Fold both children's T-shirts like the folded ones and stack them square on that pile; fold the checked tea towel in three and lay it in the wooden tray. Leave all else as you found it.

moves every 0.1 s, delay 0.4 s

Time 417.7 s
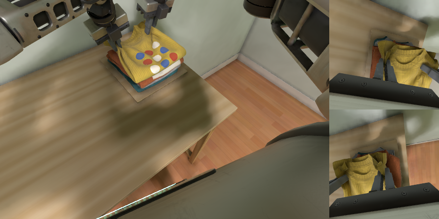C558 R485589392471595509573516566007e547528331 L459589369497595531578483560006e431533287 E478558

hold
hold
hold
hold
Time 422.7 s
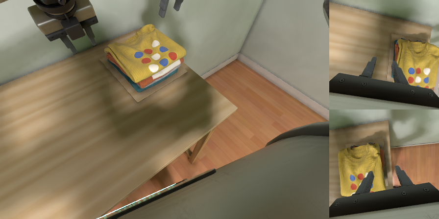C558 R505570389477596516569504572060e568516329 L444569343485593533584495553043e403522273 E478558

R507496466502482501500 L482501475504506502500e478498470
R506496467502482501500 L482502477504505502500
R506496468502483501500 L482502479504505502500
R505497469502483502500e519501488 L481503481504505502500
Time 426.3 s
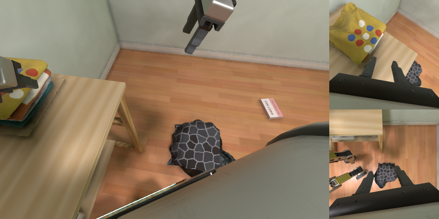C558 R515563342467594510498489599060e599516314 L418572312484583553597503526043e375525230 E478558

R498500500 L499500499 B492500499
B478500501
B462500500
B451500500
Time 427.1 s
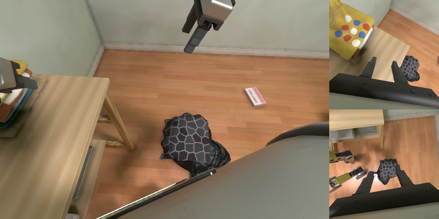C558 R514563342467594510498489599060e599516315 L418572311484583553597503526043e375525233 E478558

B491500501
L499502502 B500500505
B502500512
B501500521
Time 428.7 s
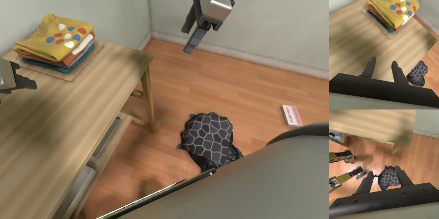C558 R514563342467594510497489599060e602516310 L417572311483583553596503526043e376525234 E478558

B500500584
B500500584
B500500583
B500500581
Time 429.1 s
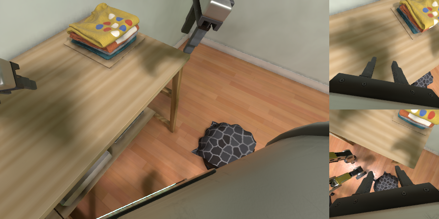C558 R514563342467594510497489599060e603516309 L417572311483583553596503526043e376525235 E478558

B500500579
B500500576
B500500572
B500500567
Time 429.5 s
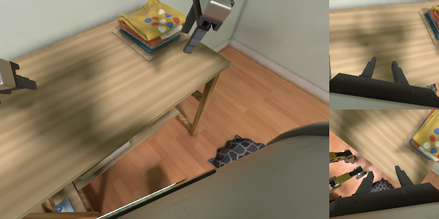C558 R514563342467594510497489599060e603516310 L417572311483583553596503526043e376525234 E478558

B500500562
B500500556
B500500550
R501500500 B500500543
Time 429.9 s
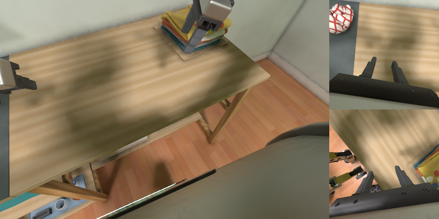C558 R514563342467594510497489599060e602516310 L417572311483583553596503526043e376525234 E478558

B500500536
L500500501 B500500528
B500500520
R501500500 L501500501 B500500512
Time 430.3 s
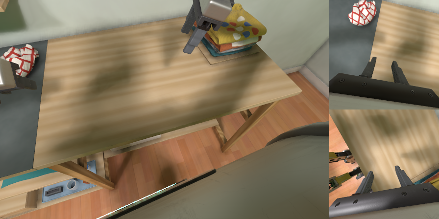C558 R514563342467594510497489599060e601516311 L417572311483583553596503526043e376525233 E478558

R501500500500501500500 L501500500500501500500 B501500505
L501500500 B510500501
B525500499
B540500499
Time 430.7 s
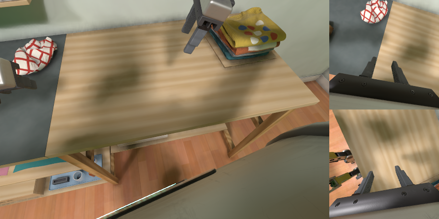C558 R514563342467594510497489599060e601516312 L417572311483583553596503526043e376525231 E478558

B551500500
B555500500
B552500500
B543500500
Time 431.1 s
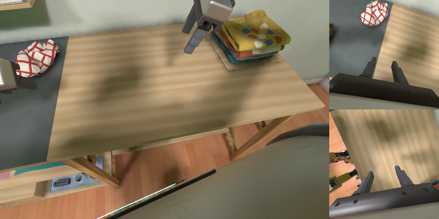C558 R514563342467594511498488599060e600517313 L417571311484583554597503526043e375525231 E478558

R501499499 B529500500
B512500500
hold
hold
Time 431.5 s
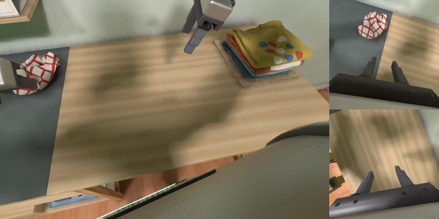C558 R514563342468594510498489599060e601516310 L418572311484583553597503526043e377525228 E478558

hold
hold
hold
hold
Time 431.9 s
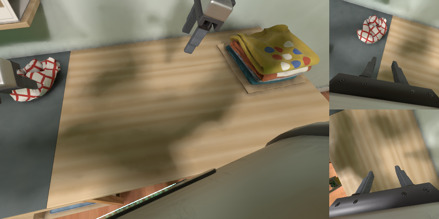C558 R514563342467594510498489599060e600516313 L418572311484583553597503525043e375525231 E478558

E507499
E528493
E560485
E593476
E617469
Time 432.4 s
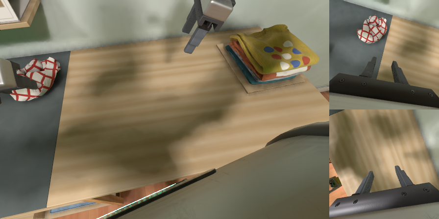C558 R515563342467594510498489599060e600516312 L418572311484583553597503525043e376525231 E478558

E626467
E617469
E593476
E557485
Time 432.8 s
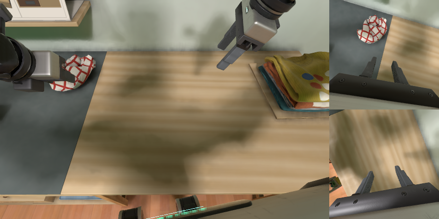C554 R542564333471594518524489596060e617518282 L441573329498583556600503499043e379526262 E493554

hold
hold
hold
hold
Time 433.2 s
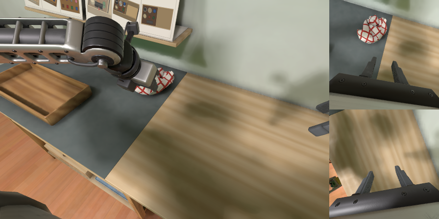C548 R582566304482594529563489577060e628520226 L488575344522583551590503457043e404528310 E518547

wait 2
L500500501501504502492
L501500501502507505500
L501500502503511507500
L502501503504514509496
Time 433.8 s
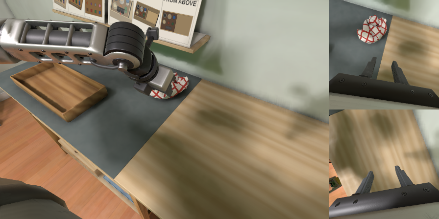C546 R588567296485594530570489570060e627520214 L499576344527583549586503448043e412529318 E524546

L501501503505515510500
L502501503505515510500
L502501504504515509500
L502501504504515509500
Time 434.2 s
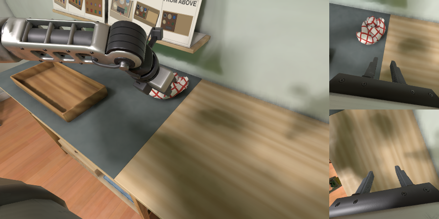C546 R588567296485594530570489570060e627520214 L499576345527583548580509440035e412528319 E524546

L502501504504515510500
L502502504504515510500
L502502505504515510500
L501502505505515510500
